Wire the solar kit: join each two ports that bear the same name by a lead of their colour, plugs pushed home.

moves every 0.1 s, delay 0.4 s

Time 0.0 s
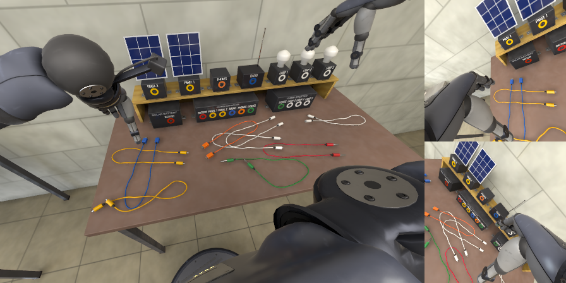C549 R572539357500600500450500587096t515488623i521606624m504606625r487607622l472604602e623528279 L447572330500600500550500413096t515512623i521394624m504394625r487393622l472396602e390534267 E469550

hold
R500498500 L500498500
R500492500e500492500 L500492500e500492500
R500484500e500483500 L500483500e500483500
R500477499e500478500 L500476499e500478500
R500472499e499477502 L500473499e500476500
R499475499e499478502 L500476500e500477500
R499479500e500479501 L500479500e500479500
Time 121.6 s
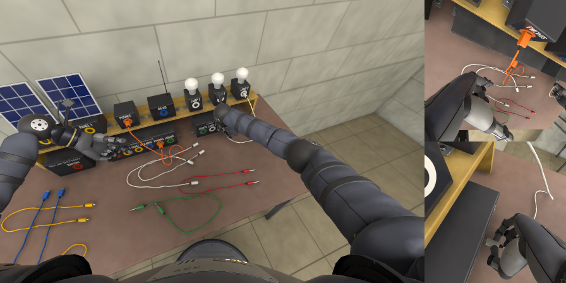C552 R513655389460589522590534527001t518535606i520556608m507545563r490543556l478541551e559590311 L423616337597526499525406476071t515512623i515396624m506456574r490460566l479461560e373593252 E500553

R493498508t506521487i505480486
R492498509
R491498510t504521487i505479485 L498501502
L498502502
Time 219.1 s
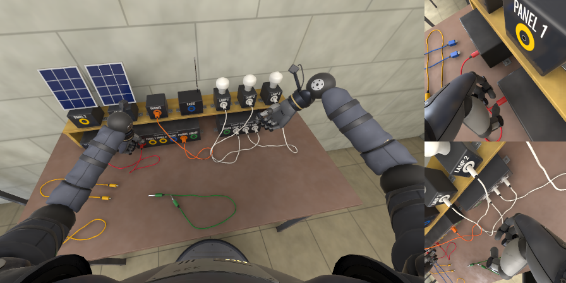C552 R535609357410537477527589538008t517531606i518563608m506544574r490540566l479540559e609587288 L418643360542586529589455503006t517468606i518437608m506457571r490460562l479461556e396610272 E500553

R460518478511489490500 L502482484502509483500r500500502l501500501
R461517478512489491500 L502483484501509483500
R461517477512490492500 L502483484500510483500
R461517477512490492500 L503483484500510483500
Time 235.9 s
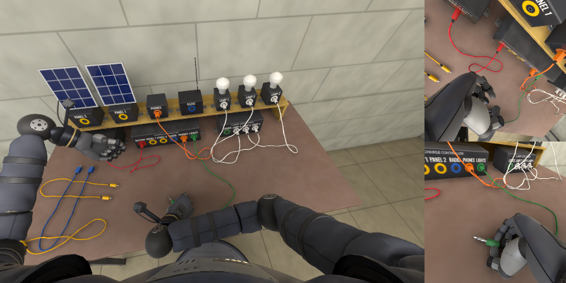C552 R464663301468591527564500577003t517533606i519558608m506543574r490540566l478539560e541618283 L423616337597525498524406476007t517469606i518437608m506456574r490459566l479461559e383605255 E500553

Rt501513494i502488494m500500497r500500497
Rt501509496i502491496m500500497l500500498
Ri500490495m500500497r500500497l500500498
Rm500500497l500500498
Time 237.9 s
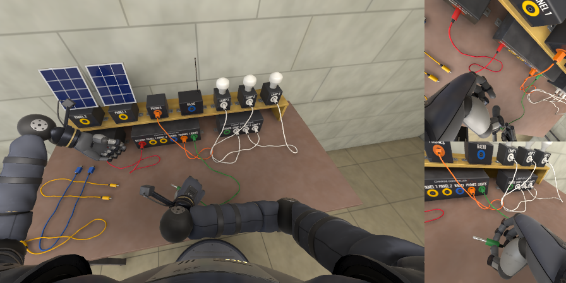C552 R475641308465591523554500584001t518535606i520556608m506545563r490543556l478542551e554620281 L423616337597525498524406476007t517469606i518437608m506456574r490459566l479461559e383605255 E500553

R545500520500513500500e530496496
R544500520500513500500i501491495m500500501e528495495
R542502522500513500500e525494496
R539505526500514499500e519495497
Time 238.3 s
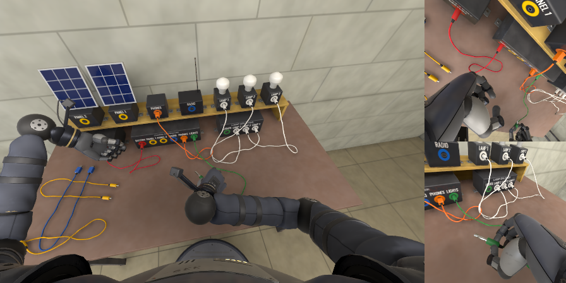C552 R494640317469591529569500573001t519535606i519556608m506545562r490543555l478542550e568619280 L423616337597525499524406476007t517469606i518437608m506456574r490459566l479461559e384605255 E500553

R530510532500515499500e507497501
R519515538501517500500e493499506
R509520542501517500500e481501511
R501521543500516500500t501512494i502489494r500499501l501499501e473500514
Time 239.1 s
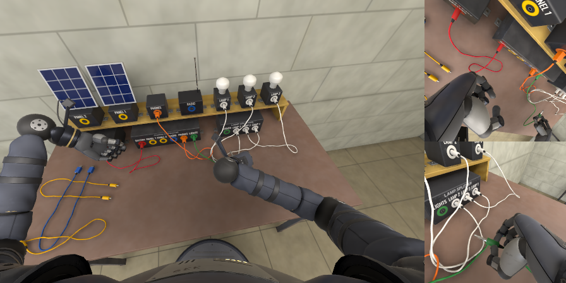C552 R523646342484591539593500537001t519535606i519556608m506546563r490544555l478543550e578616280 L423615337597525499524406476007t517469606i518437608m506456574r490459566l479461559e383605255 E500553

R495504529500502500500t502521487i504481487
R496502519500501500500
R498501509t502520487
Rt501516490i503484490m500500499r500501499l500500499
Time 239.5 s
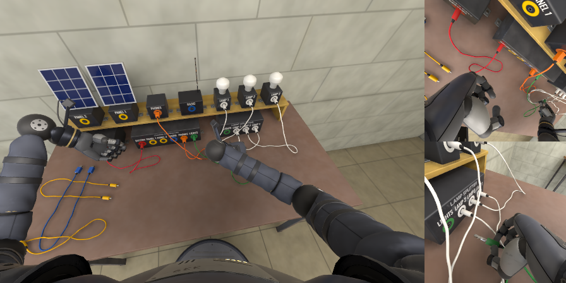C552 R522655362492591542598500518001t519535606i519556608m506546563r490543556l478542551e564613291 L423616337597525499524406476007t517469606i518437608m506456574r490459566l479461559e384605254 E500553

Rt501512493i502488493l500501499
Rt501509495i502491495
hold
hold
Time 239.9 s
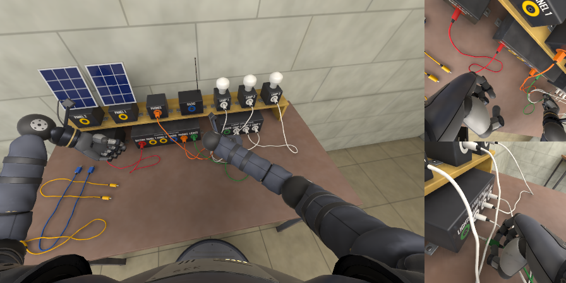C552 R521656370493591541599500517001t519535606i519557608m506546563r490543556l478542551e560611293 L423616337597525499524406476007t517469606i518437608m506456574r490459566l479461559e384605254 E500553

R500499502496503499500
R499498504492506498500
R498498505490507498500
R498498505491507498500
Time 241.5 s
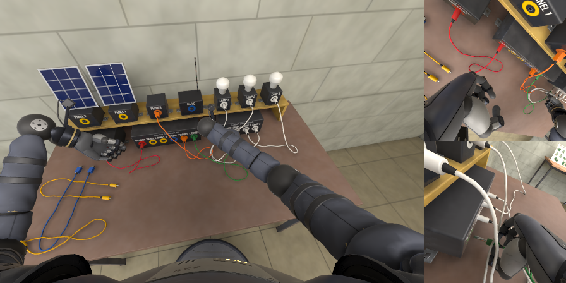C552 R520655372499596527600499505001t517535606i519556608m506546563r490544555l478542551e550605299 L423616337597525498524406476007t517469606i518437608m506456574r490459566l479461559e384605254 E500553

R499500507
R498499508
R499499506
R500500504
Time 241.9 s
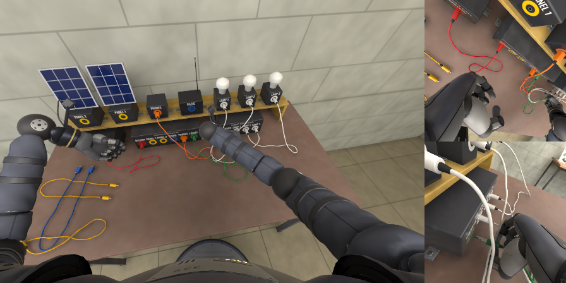C552 R520655373497595532599499511001t517535606i519556608m506546563r490544555l478542551e553607298 L423615337597525498524406476007t517469606i518437608m506456574r490459566l479461559e383605255 E500553

R500500501
hold
hold
R500501503501500500500
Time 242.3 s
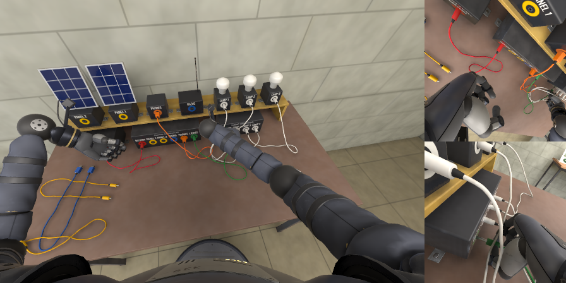C552 R520655376497595532599499511001t517535606i519556608m506546563r490544555l478542551e551606299 L423616337597525499524406476007t517469606i518437608m506456574r490459566l479461559e384605255 E500553

R499501505
R499500507
R499500508
R498500509t502513494i502487493e497492507
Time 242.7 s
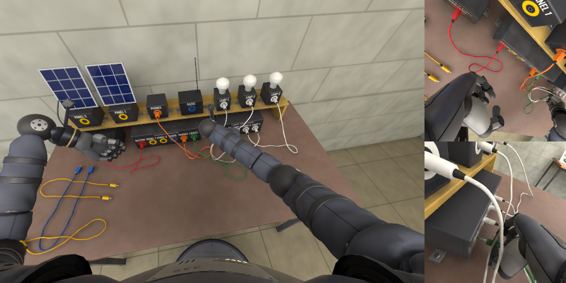C552 R520655376497595532599499511001t517535606i519556608m506546563r490544555l478542551e551605299 L423616337597525498524406476007t517469606i518437608m506456574r490459566l479461559e384605255 E500553

R497500509t502512495i502488494e497490509
R496500510t503514493i502486492e496489507
R495499512501499501500t503515492i499484490e494489507
R495500512t504517490i500482487e494490507
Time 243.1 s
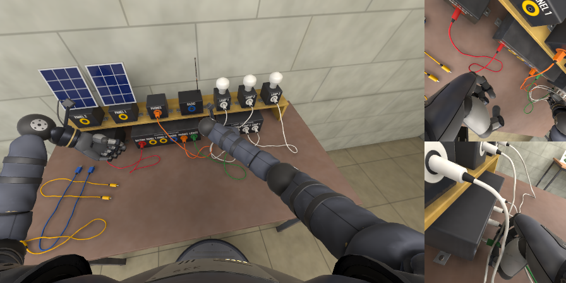C552 R520656379497595532599499511001t517535606i519556608m506546563r490544555l478542551e549604300 L423615337597525499524406476007t517469606i518437608m506456574r490459566l479461559e383605255 E500553

R496500509t505519489i504480486e495491507
R495500508t506521488i505479485e493492506
R495500508e492492505
R495500508e493494504
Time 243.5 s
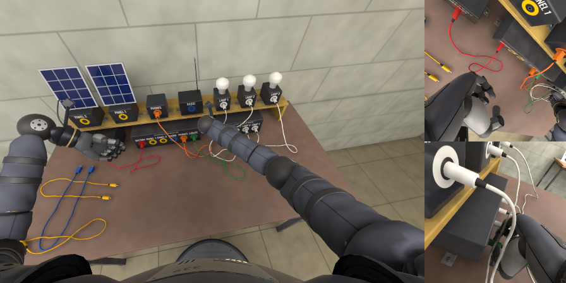C552 R519655382497594533599499511000t515536605i519557609m506546563r490544555l478542551e548601304 L423615337597525499524406476007t517469606i518437608m506456574r490459566l479461559e383605255 E500553

R495500508
hold
hold
R498500502e503497503
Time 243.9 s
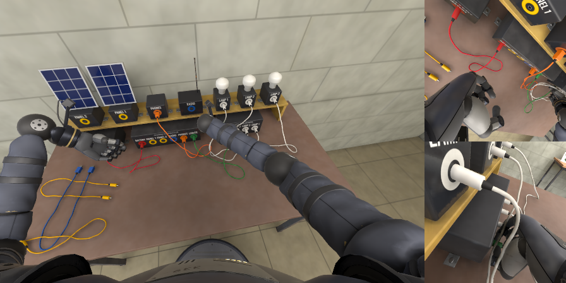C552 R518655384497594533599500511000t513536605i518557608m506546563r490544555l478542551e546598306 L423615337597525499524406476007t517469606i518437608m506456574r490459566l479461559e383605256 E500553

R501500498500500500500e510498503
R501501497e507499502
Re501499502
R497500504
R495500509r499500501e488488507
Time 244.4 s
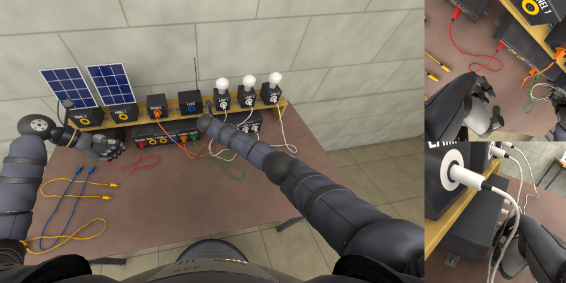C552 R518655383497594534599500511000t514536605i518557608m506546563r490544555l478542551e547598306 L423615337597525499524406476007t517469606i518437608m506456574r490459566l479461559e383605255 E500553

R497500506t505515492i503484490m500499502r500498502l501500501e496491506 L500500501
R500500501t505504498i501496496m500499506r500496504l501499503
R500501500t504496502i499505499m500498508r500499506l501497506
Rt503495502i499506499m500500506r500499505l501498507 L500501501
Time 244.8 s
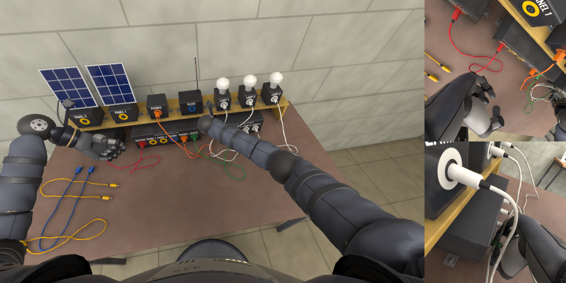C552 R518655383497594533599499510000t514536605i518557608m506546563r490544555l478542551e548596307 L423615337597525499524406476007t517469606i518437608m506456574r490459566l479461559e383605255 E500553

Rt503495502i499505500m500501504
Rm500500502r500500502l500500502
Rt500499499i500500501m500500502r500500502l500500501
Rt499501499i500499500r500500502 L500500500
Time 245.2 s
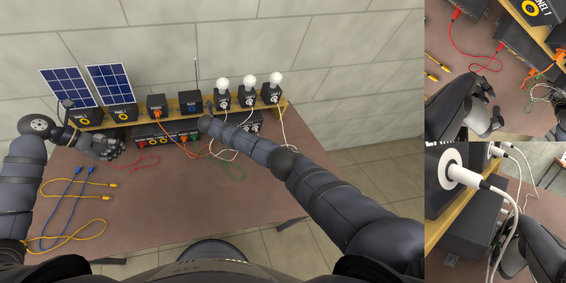C552 R518655382497594533599500511001t516535605i518559608m506544568r490541560l478540554e550595307 L423615337597525499524406476007t517469606i518437608m506456574r490459566l479461559e383605255 E500553

R501500500m500500502r500500502
R502499500
hold
hold
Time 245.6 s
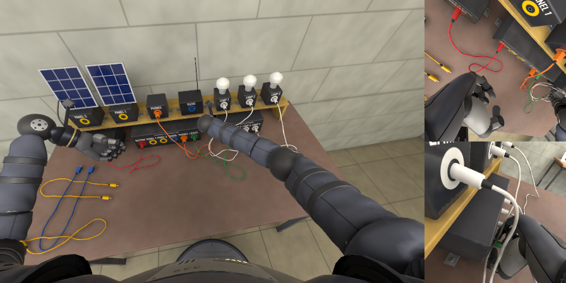C552 R518655382497594533599500511008t518531606i518563608m506544573r490541564l479539559e549595307 L423615337597525498524406476007t517469606i518437608m506456574r490459566l479461559e383605255 E500553

hold
R501496491500500501500 L497502499501503503500
R503491480500499502500t501500500 L494505497503506506500
R507485469500498504500 L492508495505509509500
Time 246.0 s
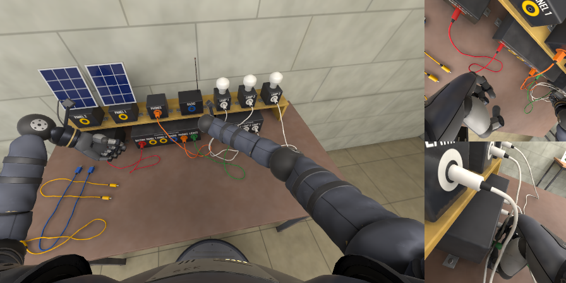C552 R519655382497594533599500511007t517531606i518563608m506544574r490541565l479539559e550595307 L423615337597525498524406476007t517469606i518437608m506456574r490459566l479461559e383605255 E500553

R510478463500497507500 L490511493506511511500t500503500i499498500
R512471467500496511500e549504489 L489512493507512512500
R512466477499494515500 L488512494508512512500i500498500
R511465487498492517500 L487512494509512511500
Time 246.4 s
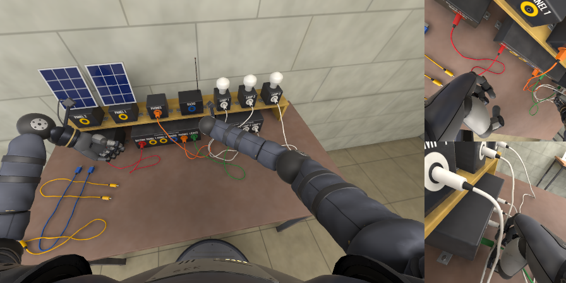C552 R520652375493594533599503512007t518532606i518563608m506544574r490541566l479539559e560599305 L421618336594532492529409470007t517469606i518437608m506456574r490459566l479461559e382604254 E500553

R510466492498492517500 L487513494509513511500
R510467495498492517500 L487513493510513511500
R510467496497492518500 L488513493511512510500
R510467496497492518500e528491491 L488512493511512509500
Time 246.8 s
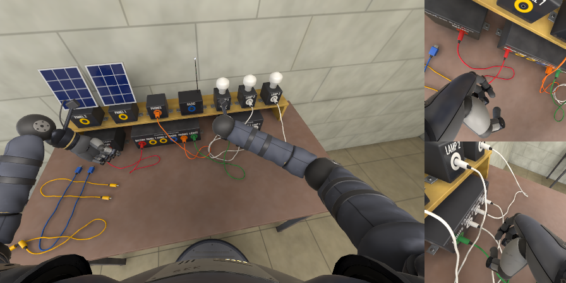C552 R524638364472591531595522521007t518531606i518563608m506544574r490541566l479539559e579599300 L415624333585549481537419454011t517471606i518435608m506456574r490459566l479461559e379601252 E500553

R510467496497492517500e526490492 L488512493511513509500
R510467497496492517500e522491492 L488512494512513509500
R509468497495492517500 L488513494512512508500
R510469497495493516500 L487513493512512507500
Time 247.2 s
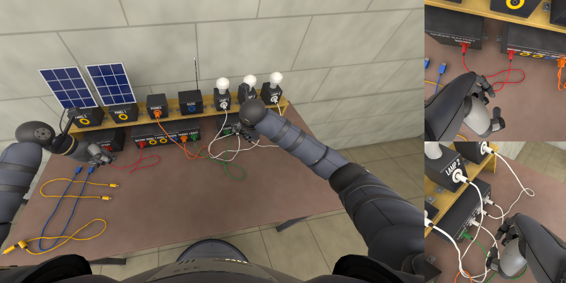C552 R527623361446581524583547530007t518531606i518563608m506544574r490541566l479539559e592597295 L409630330572565475537433435011t517472606i518434608m506456574r490459566l479461559e377599246 E500553

R511471497494493516500 L487513493513512506500
R512476498494492517500 L488512493513513505500
R514482501494492517500 L488512493513513505500
R517491504493492516500 L488513493514512505500
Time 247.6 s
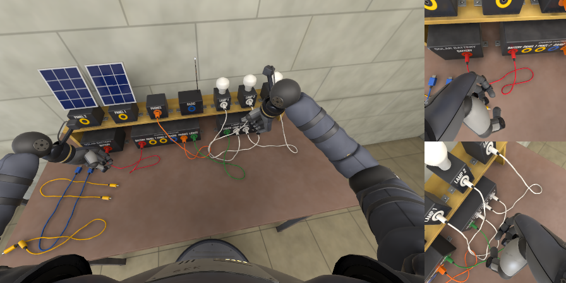C552 R530609359426566512565567535007t518531606i518563608m506544574r490541566l479539559e600593292 L403636327559577475530451418011t517472606i518434608m506456574r490459566l479461559e376598239 E500553

R519500507493492515500 L488514493514512504500
R520508509493493514500 L488514494514513503500
R520513509494494513500 L488514494514513502500
R515512507495496510500 L489515494513511502500
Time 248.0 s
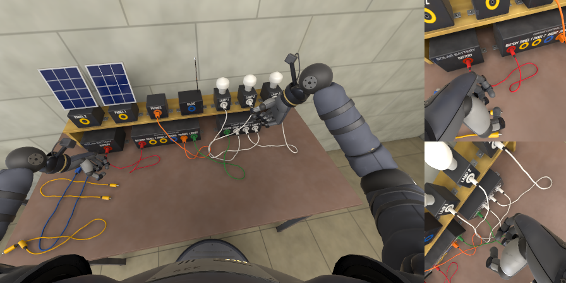C552 R536600359411546497543584534007t518531606i518563608m506544574r490541566l479539559e604592289 L397642324548586482516471406011t517472606i518434608m506456574r490459566l479461559e378600230 E500553

R510508505496497506500 L491516495512510501500
R505504503 L495516497509508500500
L498516498505505500500
L500510500503503500500
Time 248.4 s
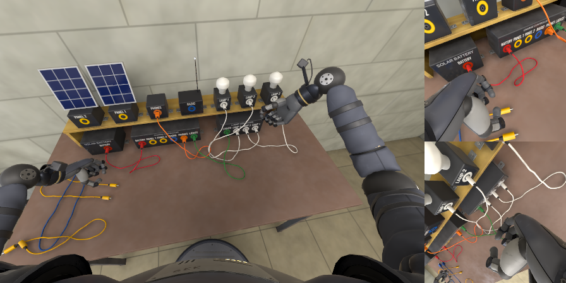C552 R543603362405529486524593529007t518531606i518563608m506544574r490541566l479539559e604593288 L393647322543590490501489401011t517472606i518434608m506456574r490459566l479461559e380602225 E500553

L501503500501501500500
L500500500
hold
L500501500
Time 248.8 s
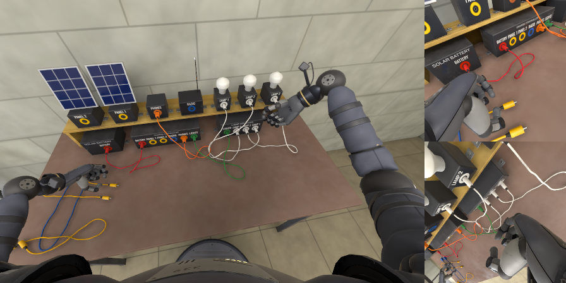C552 R545604363405525483520594527007t518531606i518563608m506544574r490541566l479539559e604593289 L391654321542591496491500400011t517472606i518434608m506456574r490459566l479461559e385606223 E500553

L504505499
L508510499
L510514499
L511515499
L509513499
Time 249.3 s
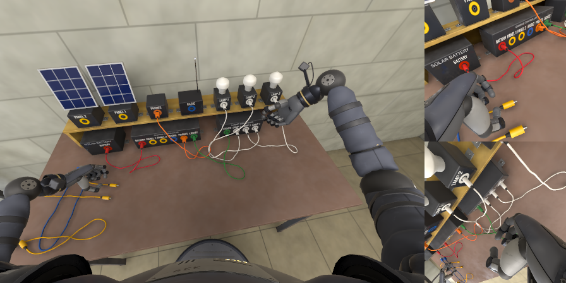C552 R545604363405526483521594527007t518531606i518563608m506544574r490541566l479539559e603593289 L391655321542591496491500400011t517472606i518434608m506456574r490459566l479461559e385606223 E500553

L504510499
L502507500
L501504500
hold
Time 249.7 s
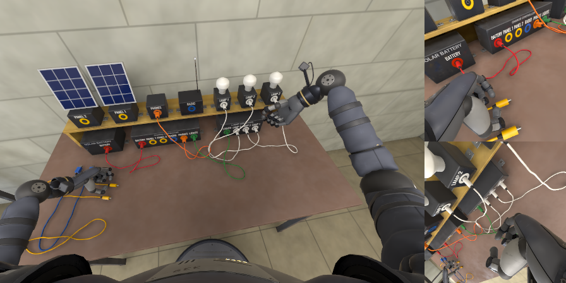C552 R545604363405526483521594527007t518531606i518563608m506544574r490541566l479539559e603593289 L395661321542591496491500400011t517472606i518434608m506456574r490459566l479461559e388609222 E500553

Lt500496500i500504500
Li500505500
hold
Lt500497500i501505500
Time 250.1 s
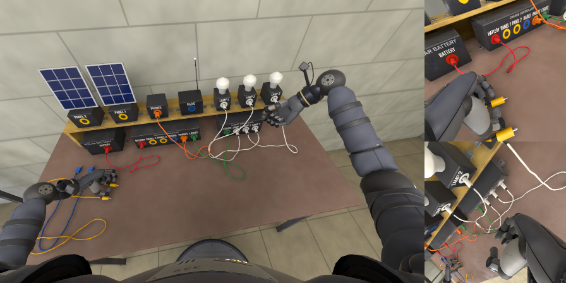C552 R545604363405526483521594527007t518531606i518563608m506544574r490541566l479539559e603593289 L396663321542591496491500400011t517472606i518435608m506456574r490459566l479461559e388609223 E500553

Li501505500
Li501505500
Lt500499499i500503498
Lt501490495i502510494m500500498r500500498l500500498
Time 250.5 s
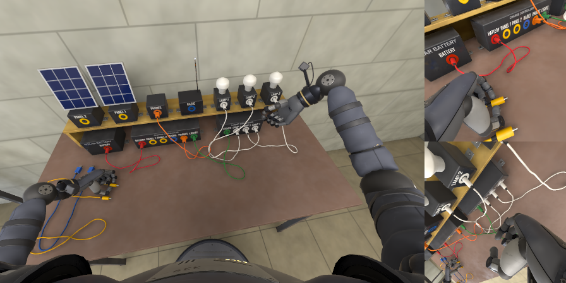C552 R545604363405526483521594527007t518531606i518563608m506544574r490541566l479539559e603593289 L396663321542591496491500400005t518468606i518439608m506456574r490459566l479461559e388609222 E500553

Lt502483490i503516489m500500497r500500497
Lt501488493i502511493m500500497r500500497l501500497
Lt501493496i501507496m500500497r500500497
Lt501493497m500500497r500500497l501499498
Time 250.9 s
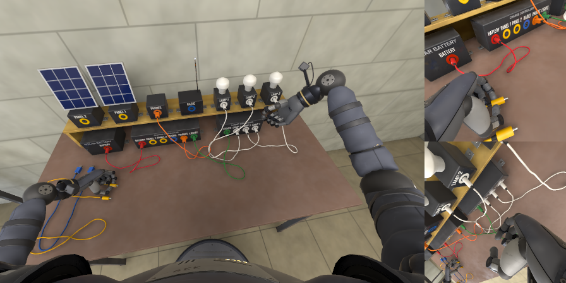C552 R545604363405526483521594527007t518531606i518563608m506544574r490541566l479539559e603593289 L396663321542591496491500400002t518467606i519442608m506456574r490459566l479461559e388609222 E500553

Lm500500497r500500497l500500498
Li500507496m500500497r500500497l500500498
hold
L501499500m500500497r500499497l500499498
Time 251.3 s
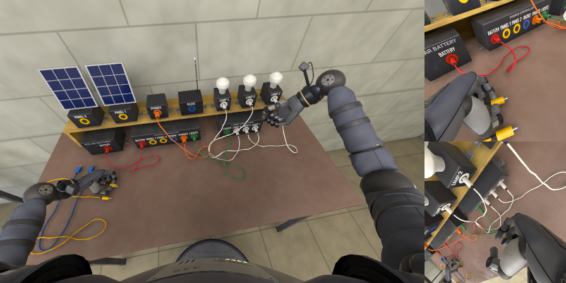C552 R545604363405526483521594527007t518531606i518563608m506544574r490541566l479539559e603593289 L396663321542591496491500400001t518465605i520443607m506456570r490460562l479461556e389609222 E500553

L501491500499499500500
L500482501499496501500
L501477505498491501500m500499498r499499499l500499499
L503478510497486500500
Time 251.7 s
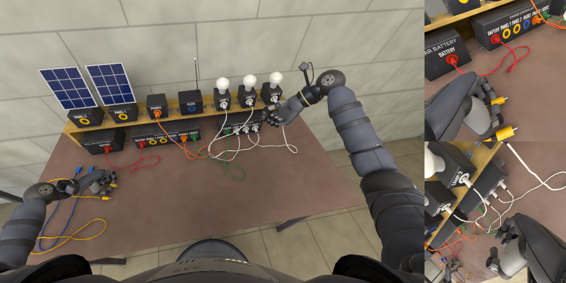C552 R545604363405526483521594527007t518531606i518563608m506544574r490541566l479539559e603593289 L396663321542591496491500400001t518465605i519443607m506456566r490460559l479460554e389609222 E500553

L504481514497482499500
R500500500 L504485515497481499500r500499499l500499499
L504487515497482499500
L504488515497482499500
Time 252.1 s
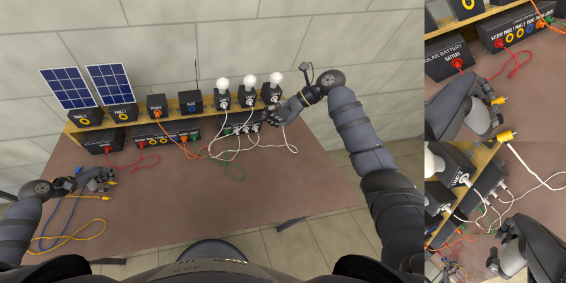C552 R545604363405526483521594527007t518531606i518563608m506544574r490541566l479539559e604593289 L397656322542591498500498400001t518465605i519443607m506456564r490458557l478459552e387607221 E500553

L505488515497481499500
L505488516496481499500
L505489516496481498500
L504489515497481498500t501492496i502508496
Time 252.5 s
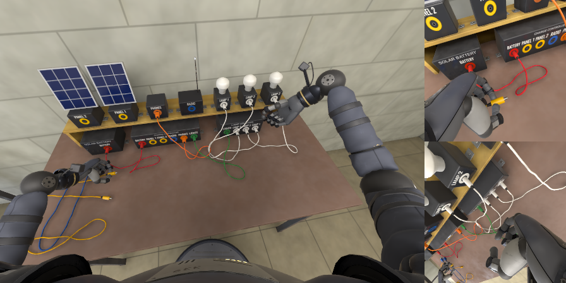C552 R545604363405526483521594527007t518531606i518563608m506544574r490541566l479539559e603593289 L398650328542590504524493403001t518465605i519443607m506455563r490458556l478458551e389609223 E500553

L505489515497482498500t501493496i502507496
L505488515497482498500i501507496
L505488515498482498500
L505488515498482498500
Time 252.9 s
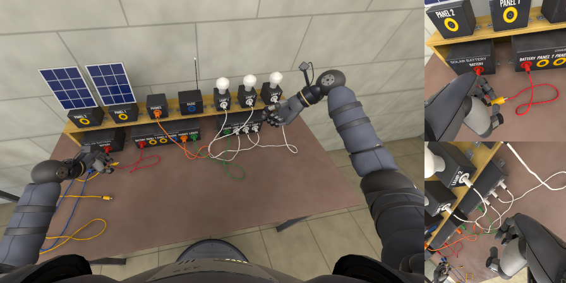C552 R545604363405526483521594527007t518531606i518563608m506544574r490541566l479539559e603593289 L400644336542590512553487416001t518465605i519443607m506455563r490457556l478458551e394616231 E500553

L505489516498481497500
L504489516498481497500
L505489515498482497500
L505488515498482497500
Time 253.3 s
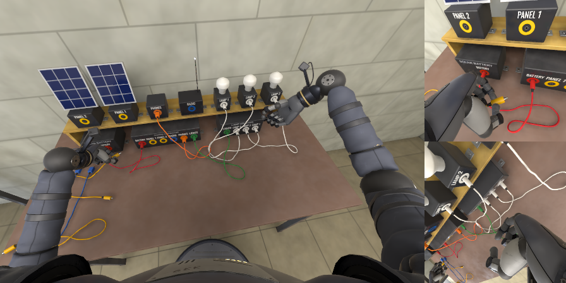C552 R545604363405526483521594527007t518531606i518563608m506544574r490541566l479539559e604593289 L402640342541589519571483431001t518465605i519443607m506455563r490457556l478458551e398619238 E500553

L505488515498482497500
L505489515498482497500
L505489515499482497500
L505489516499482497500
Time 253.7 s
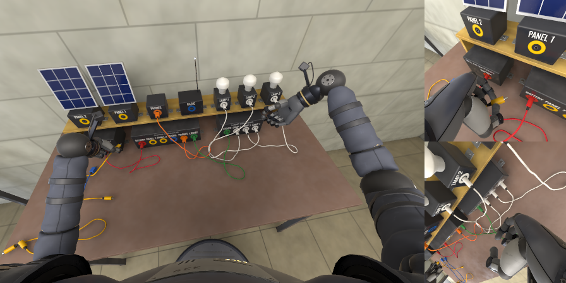C552 R545604363405526483521594527007t518531606i518563608m506544574r490541566l479539559e604593289 L404634350538588529587477457001t518465605i519443607m506455563r490457556l478458551e407622254 E500553

L505489516500481497500
L504489517500482497500
L503490518500483497500
L502492519500485497500
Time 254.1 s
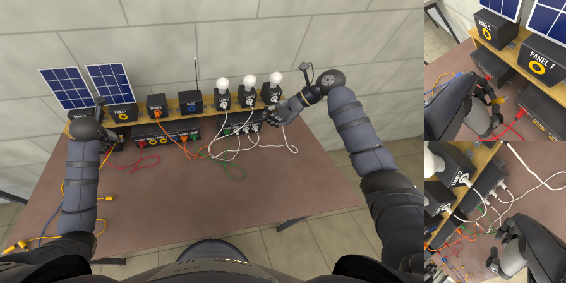C552 R545604363405526483521594527007t518531606i518563608m506544574r490541566l479539559e603593289 L406629357533587537594472482001t518465605i519443607m506455563r490457556l478458551e414622266 E500553

L500496518500490498500
L498498516500494499500
L498499509500497499500
L499500503
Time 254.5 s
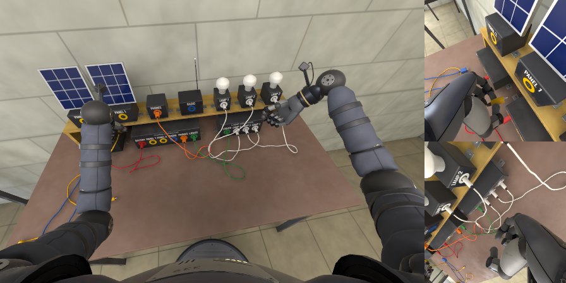C552 R545604363405526483521594527007t518531606i518563608m506544574r490541566l479539559e603593289 L407625363527586544595468505001t518465605i519443607m506455563r490457556l478458551e419620276 E500553

L500500500
hold
hold
hold
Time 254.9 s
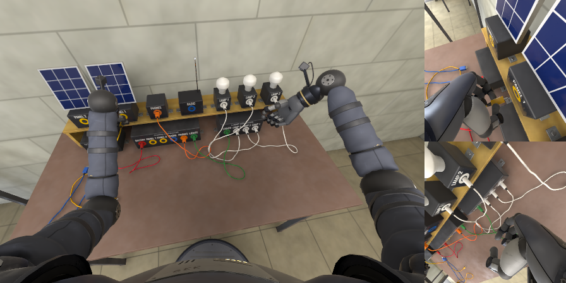C552 R545604363405526483521594527007t518531606i518563608m506544574r490541566l479539559e603593289 L407624370524585546593465515001t518465605i519443607m506455563r490457556l478458551e422617283 E500553

hold
hold
hold
hold
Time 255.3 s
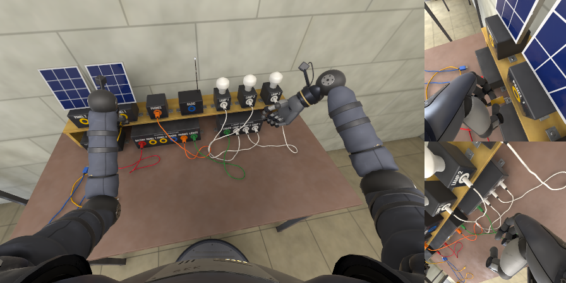C552 R545604363405526483521594527007t518531606i518563608m506544574r490541566l479539559e603593289 L407624370524585546593465515001t518465605i519443607m506455563r490457556l478458551e422617283 E500553

hold
L499499503499499500500
L499499506498499500500
L499499507498499500500
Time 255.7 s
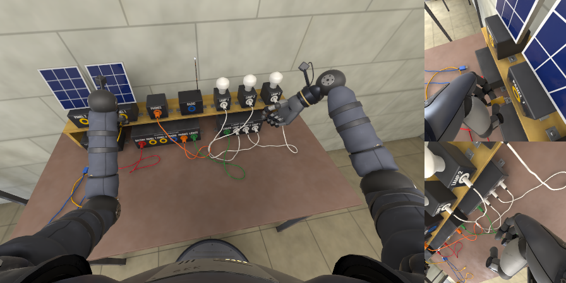C552 R545604363405526483521594527007t518531606i518563608m506544574r490541566l479539559e603593289 L407624370524585546593465515001t518465605i519443607m506455563r490457556l478458551e422617283 E500553

L499499507498499500500
L499499507
L499500507
L499499508
